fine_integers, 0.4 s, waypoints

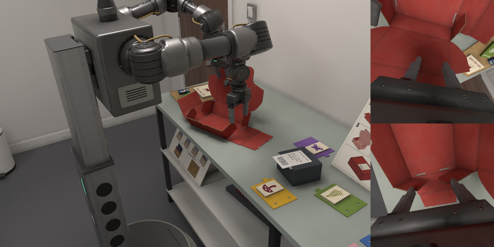R 520 -81 90, -2 -1 -100, 96 27 -2, 84. L 575 109 203, 28 8 -96, -27 96 0, 50. Base. Camera -273 -1158 809, 39 78 -48, 87 -48 -8
52009,-8143,8957,-18911,-24965,311,8420,57506,10865,20349,-3923,28200,611,4998,0,0,0

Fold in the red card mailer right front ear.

52006,-8035,8131,-18840,-24868,400,7915,57620,10870,20279,-3923,28212,610,4998,0,0,0
